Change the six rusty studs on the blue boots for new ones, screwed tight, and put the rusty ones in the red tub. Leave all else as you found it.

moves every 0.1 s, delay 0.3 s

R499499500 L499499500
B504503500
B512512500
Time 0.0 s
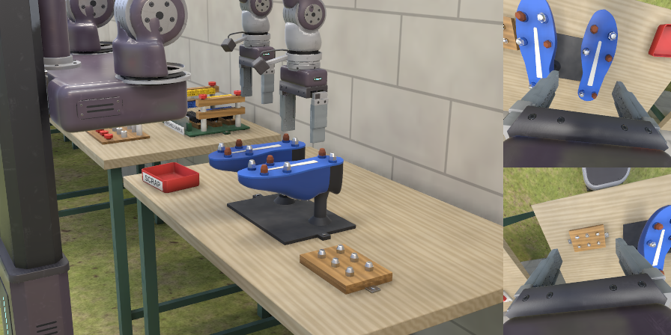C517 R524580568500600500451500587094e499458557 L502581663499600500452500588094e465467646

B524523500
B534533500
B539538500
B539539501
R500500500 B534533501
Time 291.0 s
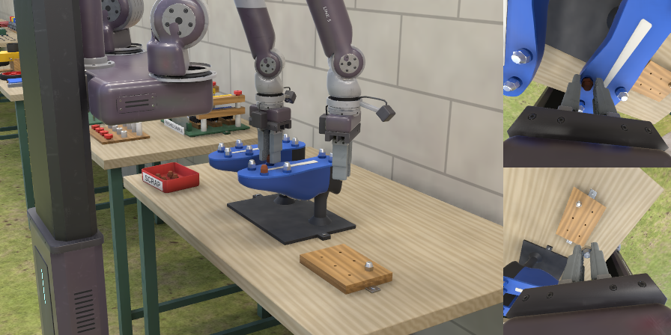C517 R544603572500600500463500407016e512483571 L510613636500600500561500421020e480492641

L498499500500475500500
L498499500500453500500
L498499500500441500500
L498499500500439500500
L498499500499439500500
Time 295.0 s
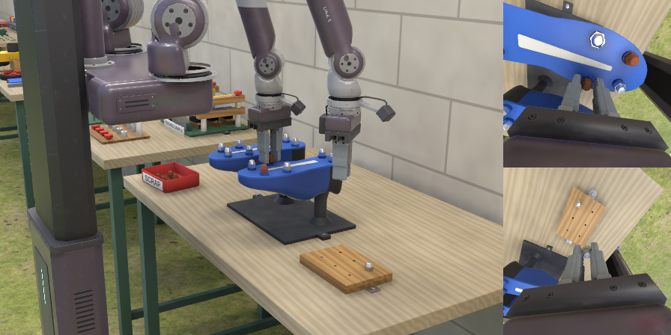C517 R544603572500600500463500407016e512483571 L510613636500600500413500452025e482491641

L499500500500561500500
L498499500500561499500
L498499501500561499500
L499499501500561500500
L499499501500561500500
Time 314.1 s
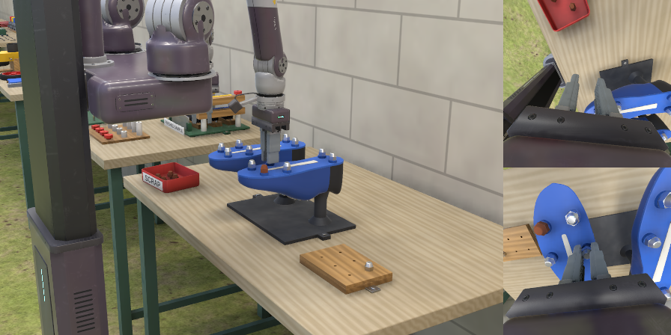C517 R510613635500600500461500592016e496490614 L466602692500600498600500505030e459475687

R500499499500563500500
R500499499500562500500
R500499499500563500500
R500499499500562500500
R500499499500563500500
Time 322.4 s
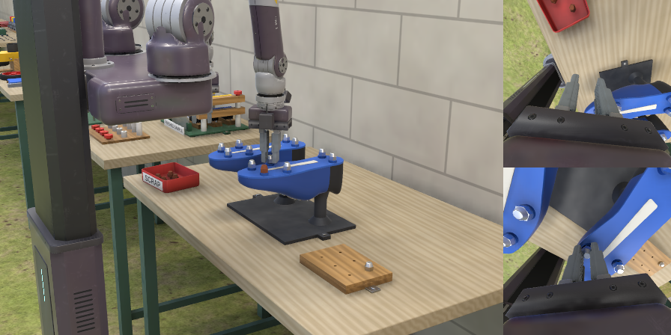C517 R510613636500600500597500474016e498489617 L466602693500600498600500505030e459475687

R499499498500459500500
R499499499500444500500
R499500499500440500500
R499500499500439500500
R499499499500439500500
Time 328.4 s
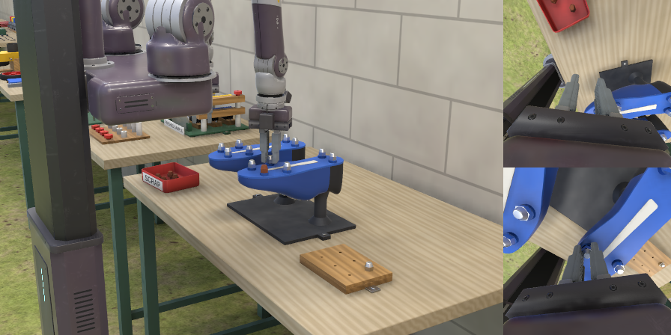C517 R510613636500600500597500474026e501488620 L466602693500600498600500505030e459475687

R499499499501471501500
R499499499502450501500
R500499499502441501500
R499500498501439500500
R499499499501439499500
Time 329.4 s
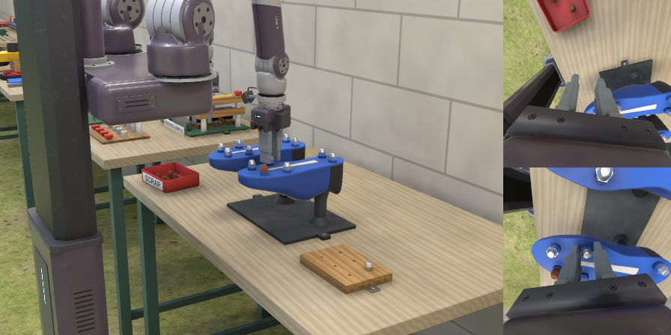C517 R510613636499600501555500584025e499489618 L466602693500600498600500505030e459475687

R499499499501439499500
R499500499501440499500
R500499500501440500500
R499499499501440500500
R500499499502439499500
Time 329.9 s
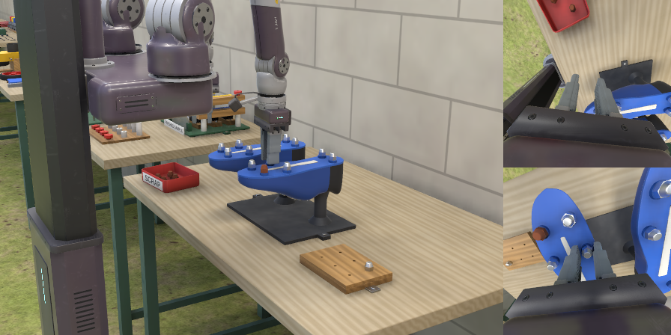C517 R510613635498600501451498587025e498489616 L466602693500600498600500505030e459475687

R500500499502439499500
R499500498501439499500
R499499498501440499500
R499499499501440499500
R500499499502440499500
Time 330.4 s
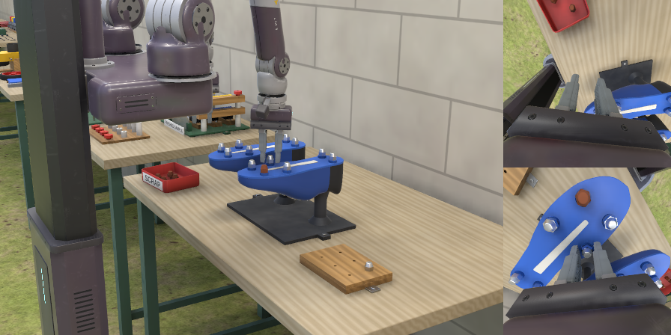C517 R510613636498600501400498497025e497490614 L466602693500600498600500505030e459475687

R500499499502439499500
R500499499501439499500
R499500499500439498500
R499499499500446498475
R500499499500468498500
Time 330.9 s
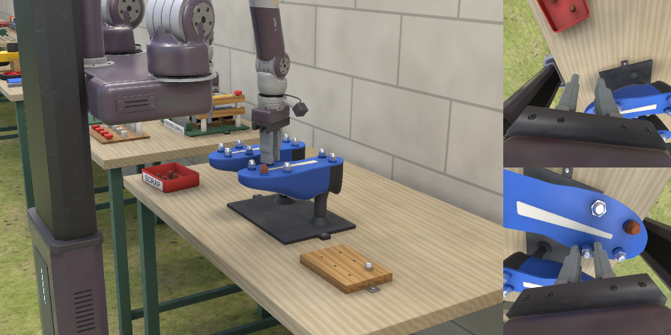C517 R510613635498600501456500410025e497491613 L466602693500600498600500505030e459475687

hold
R500499499500499500500
R500499499500508500500
R500499499500530499500e497502499
R500499499499551498500
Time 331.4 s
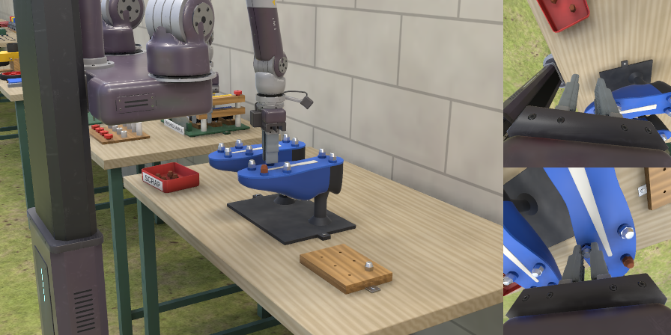C517 R510613635500600500527500404016e496491613 L466602693500600498600500505030e459475687

R500499499499561498500
R500499499500562499500
R499499499501562499500
R499499499501562499500
R499499499501562499500
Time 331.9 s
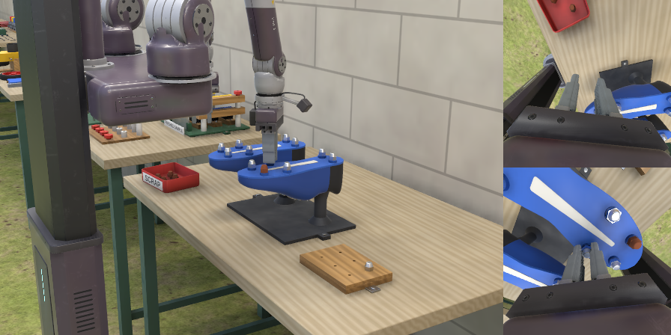C517 R510613635501600499467499406016e495491613 L466602693500600498600500505030e459475687

R500499499501562499500
R500499499501562499500
R500499499501562498500
R500499499501562498500
R499499499501563499500
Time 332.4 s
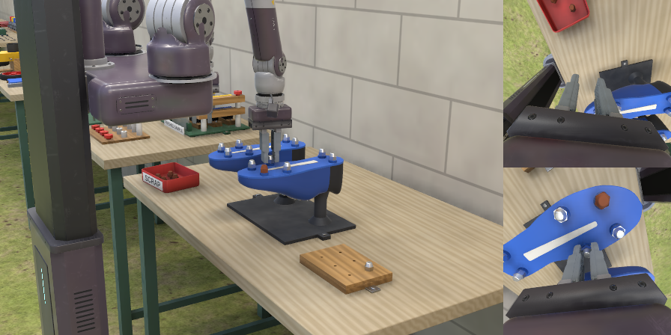C517 R510613635501600499401501488016e495491613 L466602693500600498600500505030e459475687

R499499499501563499500
R499499499501562499500
R499499499502562500500
R499499499502557501500
R499499499501543501500
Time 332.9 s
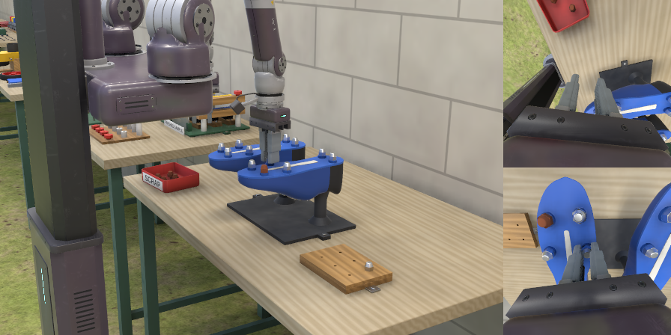C517 R510613635501600498446502584016e494492612 L466602693500600498600500505030e459475687

R499499499501529500500
R499499499501523500500
R499499499500522500500
R499499499500522500500
R499499499500520500500
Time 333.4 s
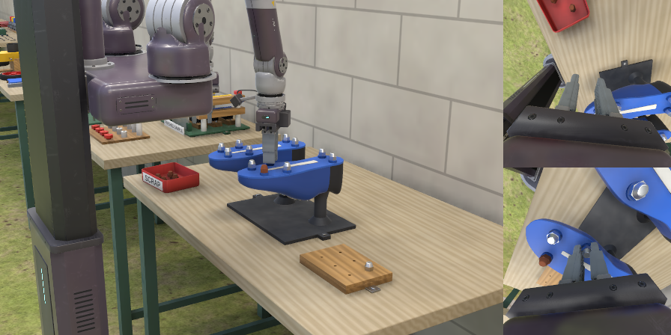C517 R510613635500600500529500596016e495492612 L466602693500600498600500505030e459475687

R500499499500516500500
R500499499500494500500
R499499499500488500500
hold
hold
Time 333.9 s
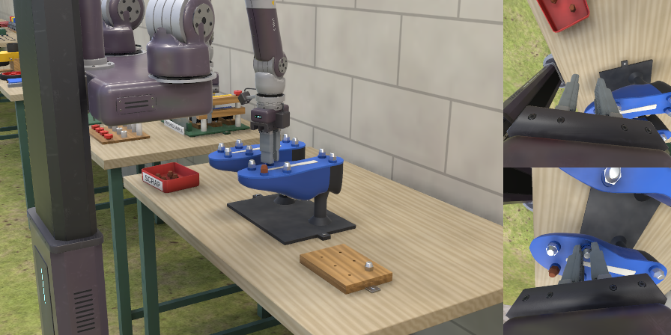C517 R510613636500600500559500581017e495491612 L466602693500600498600500505030e459475687

hold
R499499499500500500511
hold
hold
hold
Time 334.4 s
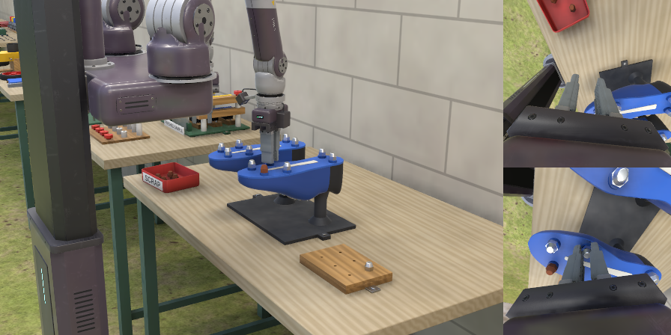C517 R510613635500600500550500587017e495491612 L466602693500600498600500505030e459475687

R500495499 L502499495500504500500
R500486499 L506499487500512500500
R505478491 L513499474500518499500
R515473477 L521498459500521499500
R526476463500501500503 L526498448500521499500
R535485453 L530498442500521500500
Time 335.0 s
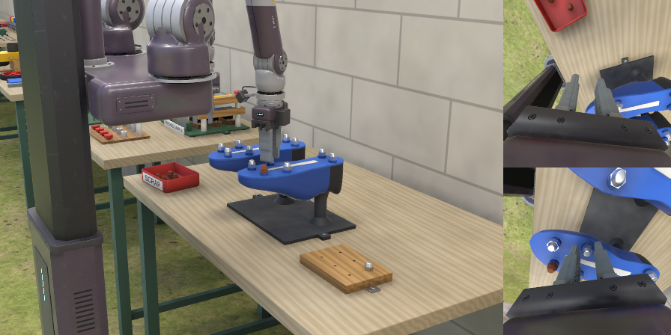C517 R510611636500600500550500587027e494489611 L467602691499600498600500498030e460475685

R539495448 L532498441499520500500
R540500447 L532498441499520499500
R539504447 L531498441499520499500
R538507447 L531497441498521499500e521500452
R538511448 L531497440498521500500
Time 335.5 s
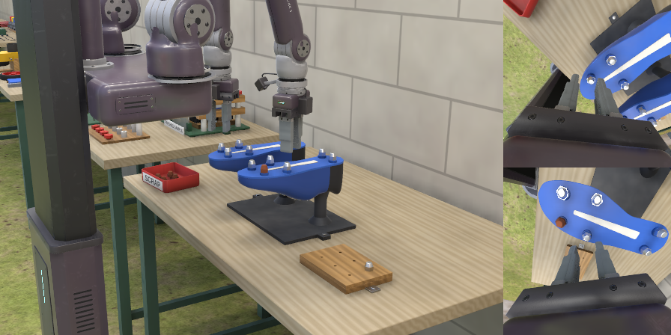C517 R524602617500600501551499586030e500481598 L480602666499600500592500461030e472475664

R537516449e524520471 L532497441499520499500e508502457
R536524451 L531498444499520499500e499507462
R533530454 L529496449499520499500
R529538460 L521497458499519500500
R524548467 L513499472499516500500
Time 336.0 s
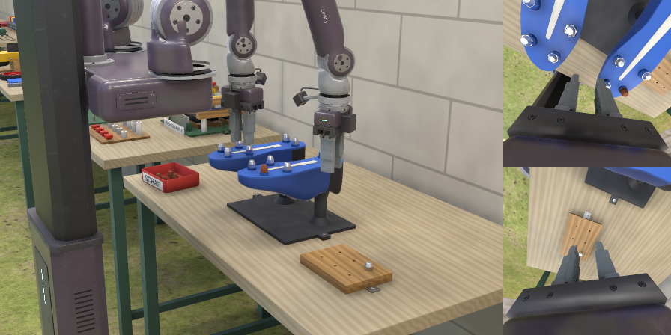C517 R544607591499600501551500586030e514486582 L495602636499600499572500431030e483476639

R519552475 L508499484499511499500
R512552484 L503499494
R505543491
R501530496
R499517499
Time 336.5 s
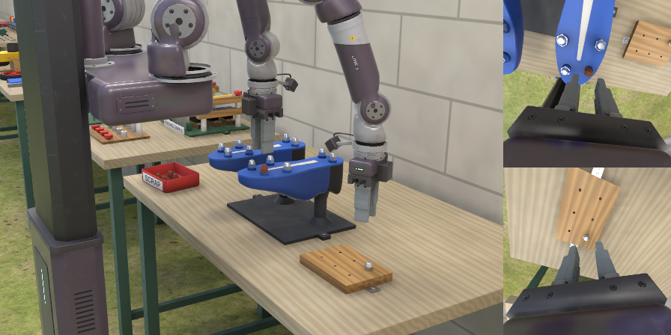C517 R558628572499600500551500586030e528507571 L506601617500600499549499413030e482479627

R499507500500501499500
hold
hold
hold
hold
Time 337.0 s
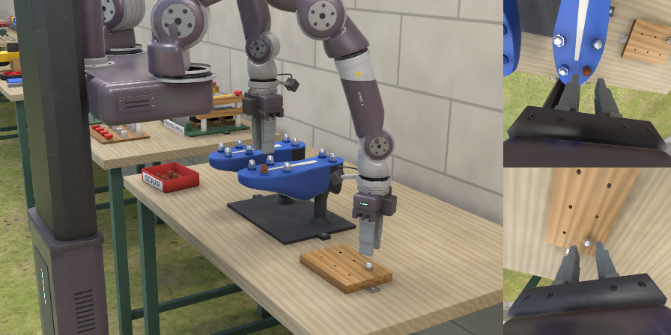C517 R560642569499600500551500586030e531521569 L506601617500600499548499412030e481479627

R498499502
L498499499
hold
R499498501
hold
L499500501
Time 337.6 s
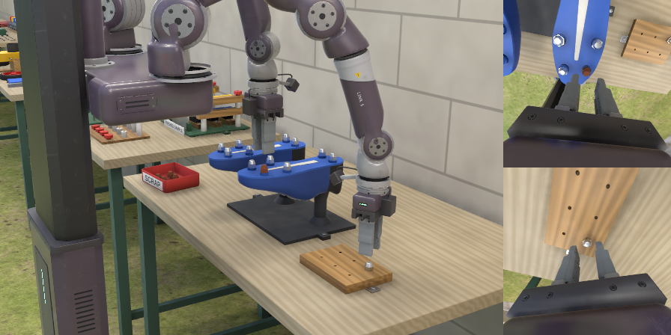C517 R560642570500600500551500586030e531521570 L506601616500600499548499412030e481479627

R499503500 L499504501e507503498
R499509499 L499510502501500500500
R500514499 L500516502
R499517499 L500520501
R500514500500499499500 L499517501
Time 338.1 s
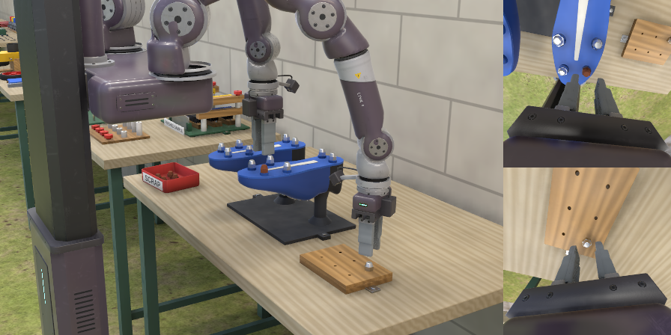C517 R560643570500600500551500586030e531521570 L506602617500600499548499412030e482479627

R498512500 L499514501
R498508501 L498510501
R499505500 L499506500
L499503500
R499500500
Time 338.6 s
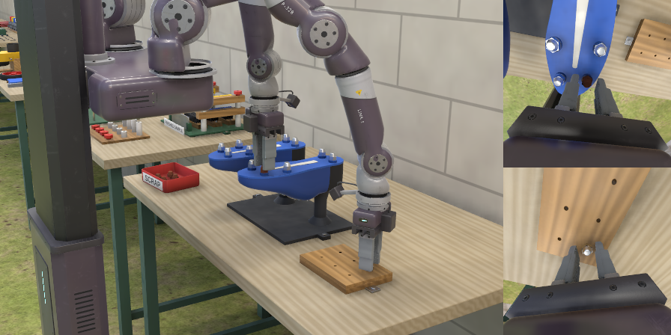C517 R560651569500600500551500586030e532529569 L506611617500600500548500412030e487487625

hold
R499499501500500500482 L498499501500500500470
hold
hold
hold
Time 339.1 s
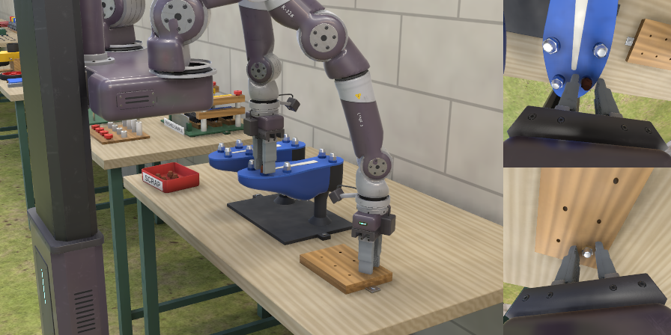C517 R560652569500600500551500586030e532531569 L506613617500600500548500412029e487488625

hold
hold
R498494500 L499499500501477499500
R498489500 L499499500502453499500
R499482501502494499500 L499499500501442499500
R499477502503485500500 L499499500500441499500
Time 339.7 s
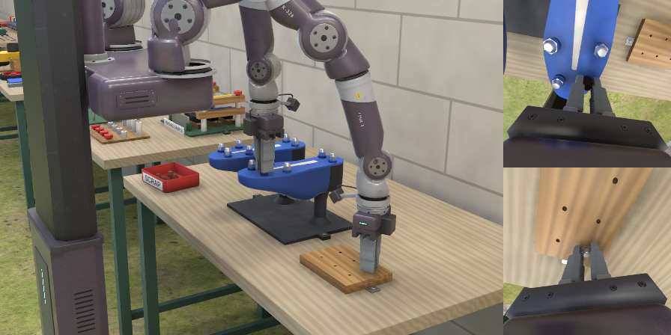C517 R560652570500600500551500586016e532531569 L506613617500600500550500413016e487488625

R499473501503473500500 L499499500499441499500
R499470500501463499500 L499499500499441498500
R498468500500458499500 L499499500499441498500
R498468501500456499500 L499499500499441498500
R499469501500456499500 L499499500499442498500
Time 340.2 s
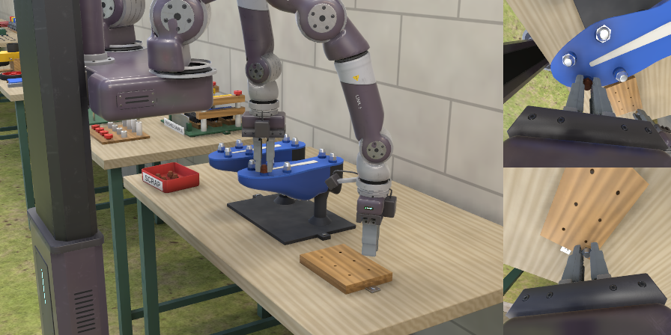C517 R560640570501600504518496598016e530519568 L506613617500600502600500509016e486488624

R499469500500456498500 L499499500499442499500
R499468500500457498500 L500499500499441499500
R498468501500457499500 L500499500499441498500
R498469501499457499500 L500499500499442498500
R499469501499456498500 L500499500499441498500
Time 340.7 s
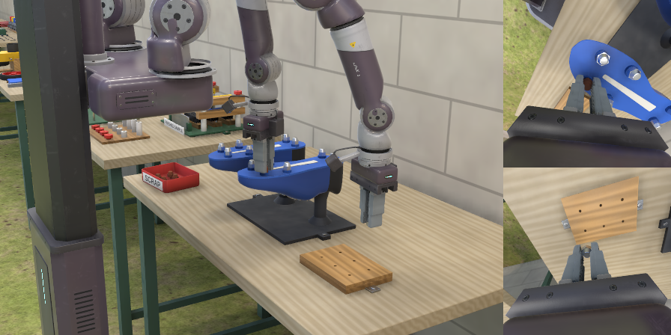C517 R560626570501600504449497586016e527507568 L506613617500600502551498586016e486489624

R499469500500456499500 L500499500499441498500
R499469500500457499500 L500499500499441498500
R499473500498463499500 L500499500499441498500
R498479500496472500500 L500499501499442498500
R499488500497484500500 L500499501499442498500
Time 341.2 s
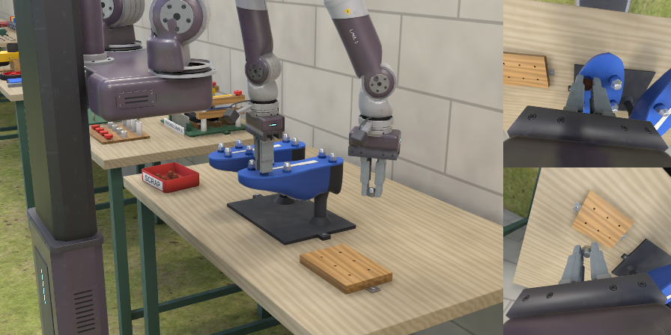C517 R560610570500600504403499525016e522494568 L506613617500600502450498587016e485489624

R499495500 L499499501499441498500
L499499501499441498500
L499500501499441498500
L499500501498441499500
L499500501498445500500
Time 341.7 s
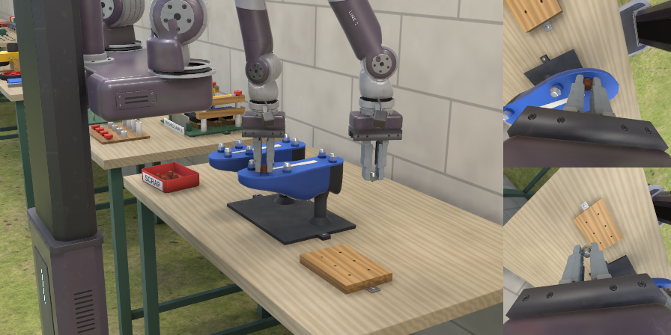C517 R560603569500600500400500491016e519488569 L506613617500600502400500500016e485489625

L499500501499465500500
L499500501500486500500
hold
hold
L499499501
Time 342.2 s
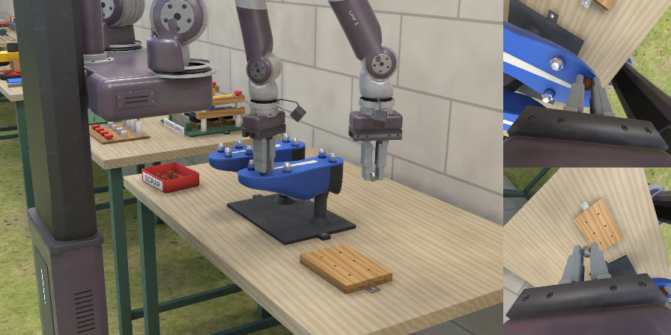C517 R560603569500600500400500491016e519488569 L506613617500600500433500426016e485489626

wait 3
R499499501500485500500 L499499501500500500510
R499499501500470500500 L499499501500504500509
R499499501500463500500 L499499501500525499500
R498499501500463499500 L499500501500547499500
R498499500500463499500 L499500501500559500500
R498499500500463500500 L499500502500562500500
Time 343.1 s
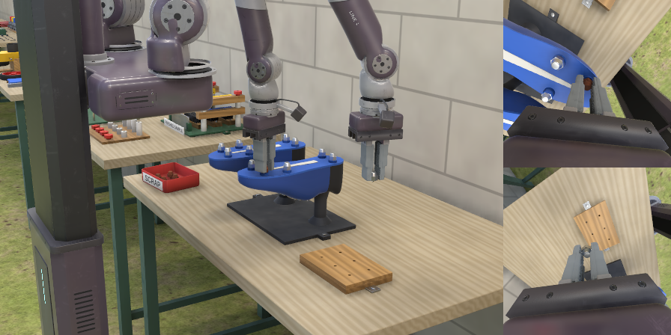C517 R560603569500600500404500471016e519488569 L506613617500600500433500426016e485489626

R499499500500463500500 L499500502500562499500
R499499501500465500500 L499499501501561499500
R498498500500478499500 L498499500501560500500
R498498500500491499500 L498499500501561500500
L498499500500561500500
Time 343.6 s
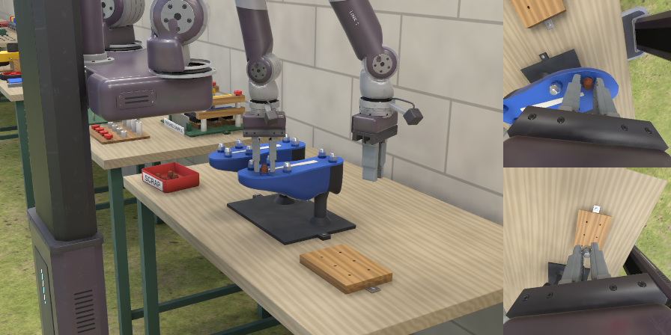C517 R560603570500600500443500418016e519488569 L507613617500600499401500514025e485489626

L498499500500561500500
L499500501500560500500
L499500501500561499500
L499499500501561499500
L499498500501561499500
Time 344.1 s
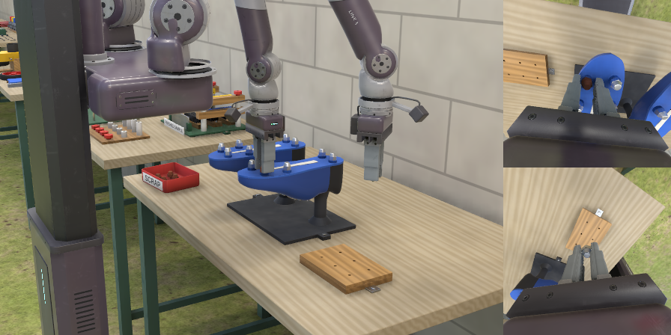C517 R560603569500600500461500408016e519488569 L506613617500600500467500594025e484489626

L499499500501560500500
L498499501500561500500
L498499500500561500500
L499499501501561500500
L499500500501561499500
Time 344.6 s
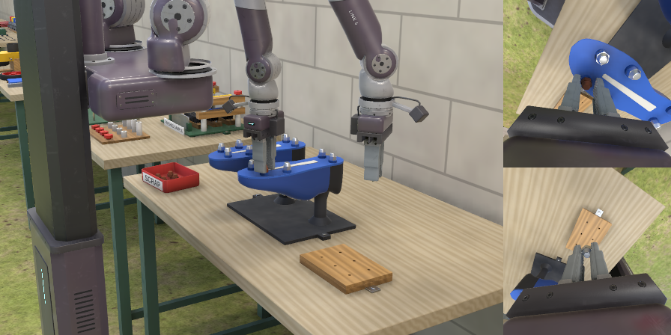C517 R560603569500600500461500408016e519488569 L506613617500600500568500573025e484489626

L498500500500560499500
L498499500500561500500
L499499501501561500500
L499499501501560499500
L498499501500556499475
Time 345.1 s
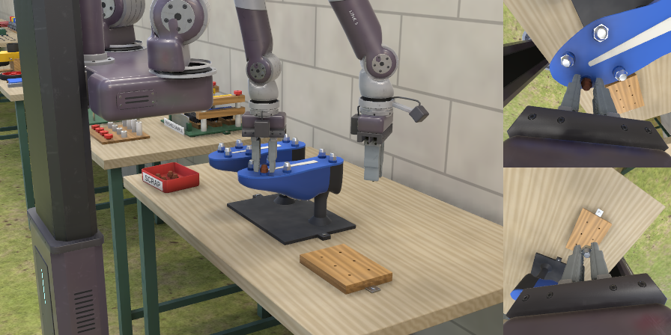C517 R560603569500600500461500408016e519488569 L506613617500600500596500473025e484490626

L498499500500537500500
hold
hold
L498499501500496500500
L498499501500476500500
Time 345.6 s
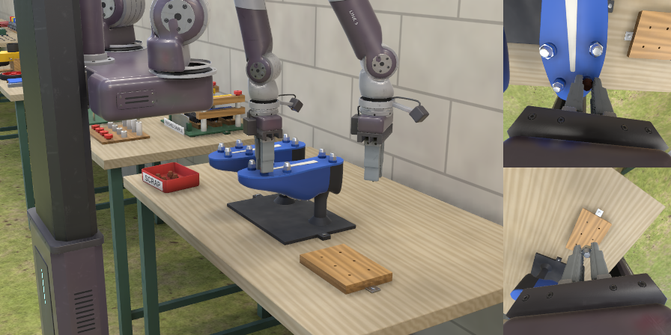C517 R560603569500600500461500408016e519488569 L506613617500600500533500406018e484489626

L498499501499454500500
L498499501499442500500
L498499500500439500500
L499499500500439500500
L499499500499439500500
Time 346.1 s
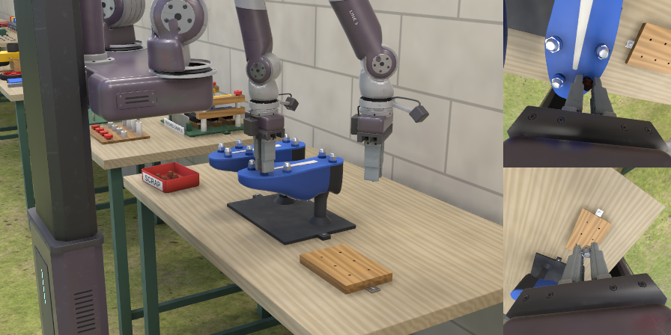C517 R560603569500600500461500408016e519488569 L506613617500600500560500420018e484489626

L499499500499439500500
L499499500499439500500
L499499500499439500500
L500499500499440500500
L500499500499440500500
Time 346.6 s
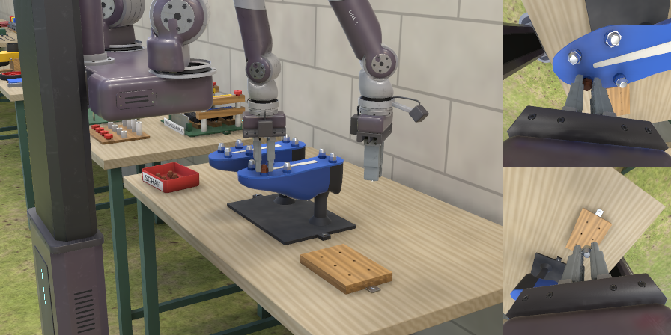C517 R560603570500600500461500408016e519488569 L506613617500600500599500517018e484489626

L500499500499439500500
L500499501499439500500
L500500501499439500500
L499500501500439500500
L499500501500439500500
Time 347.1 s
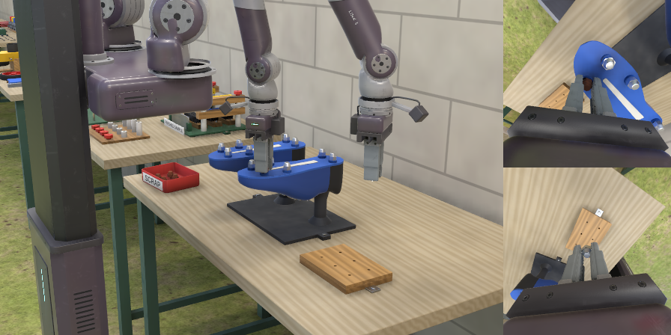C517 R560603569500600500461500408016e519488569 L506613617500600500531500595018e484490626

L499500501499440500500
L499500501499439500500
L499500501500439500500
L499500501500439500500
L499500501499439500500
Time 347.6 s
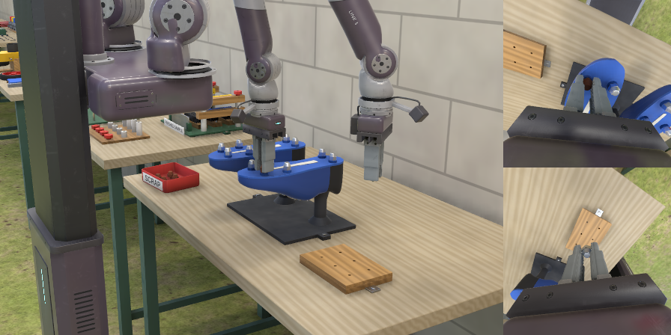C517 R560603569500600500461500408016e519488569 L506613617500600500430500571016e484490626

L499500501499439500500
L499500501500439500500
L499500501500443500500
L499500501500464500500
L499500501500485500500
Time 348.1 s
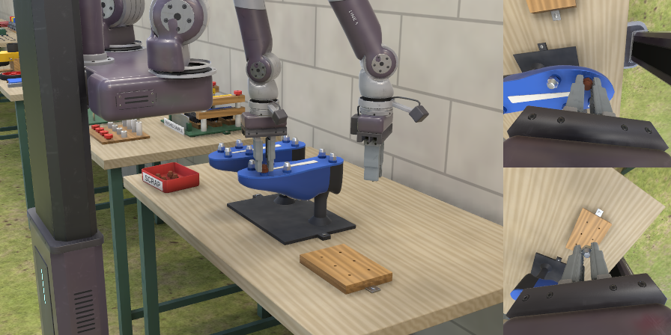C517 R560603569500600500461500408016e519488569 L506612617500600500408500460016e484490626

hold
hold
L499499501500500500500
hold
hold
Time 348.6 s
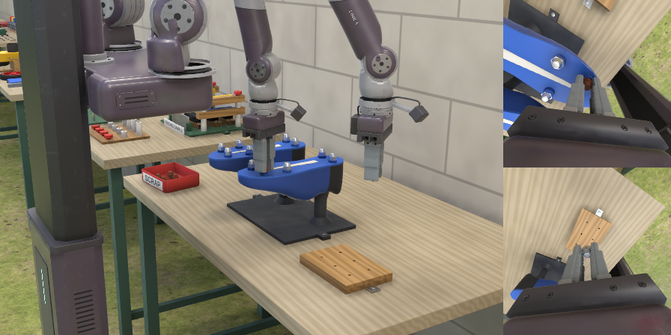C517 R560603569500600500461500408016e519488569 L506612617500600500434500425016e484490626

hold
L499499501500501500510
L499499501500501500509
L499499500500502500500
L498500500500520500500
R498499500 L498500500500544499500
L498500501500557499500
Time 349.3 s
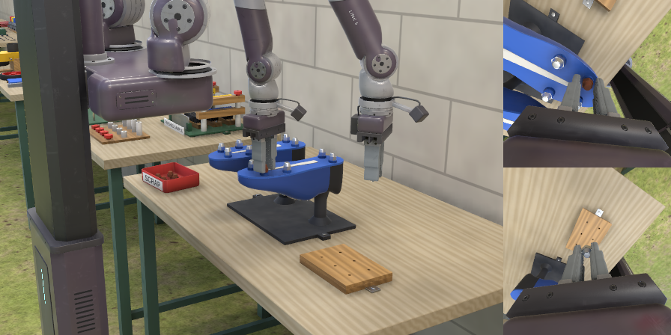C517 R560603570500600500461500408016e519488569 L506612617500600500434500425025e484489627

L499499501501560500500
L499499501501561500500
L499499500500561500500
L499499500500561500500
L499499500500561500500
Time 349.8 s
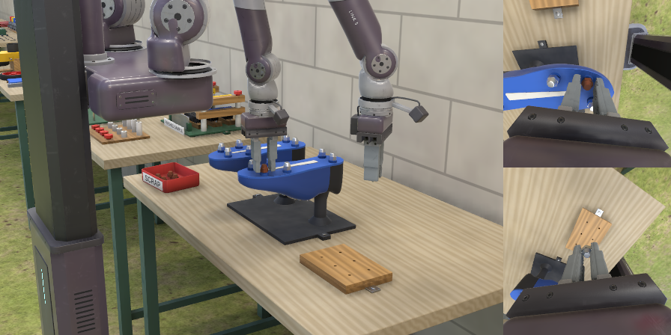C517 R560603569500600500461500408016e519488569 L506613617500600500401500487025e483490626

L498500501500561499500
L498500501500561499500
L499499501501561500500
L499499500501561500500
L499499500500560500500
